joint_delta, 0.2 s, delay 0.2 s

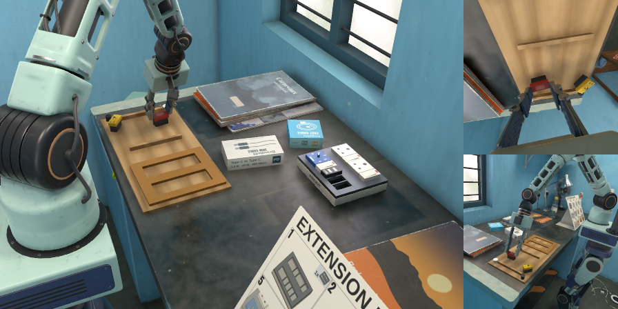R joints -44 42 7 103 41 23 94, 331 499 57, -6 44 -90, -99 -15 0, 43. Torso joints 436. Base. Camera 63 -614 705, 32 75 -58, 92 -40 0

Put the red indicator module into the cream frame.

R479457472500482541536489 B500500500
